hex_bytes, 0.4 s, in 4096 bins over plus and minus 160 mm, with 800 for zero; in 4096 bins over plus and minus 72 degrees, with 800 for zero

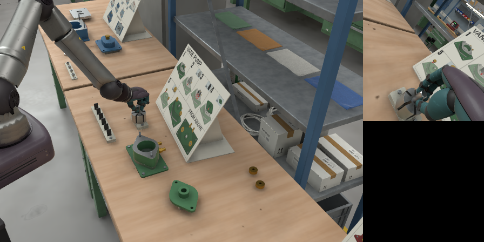R -167 852 1262, 12 97 19, 52 -23 83, 6, tips 15 36 124, 24 61 126, 5 53 124, -9 40 59, -21 39 54. Base. Camera 927, 0 59 81, 100 -1 0

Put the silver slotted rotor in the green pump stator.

8008157A8800800800FFF80783D7EC7F77CC7EF8008008007F480B7F17F98137E6800800800
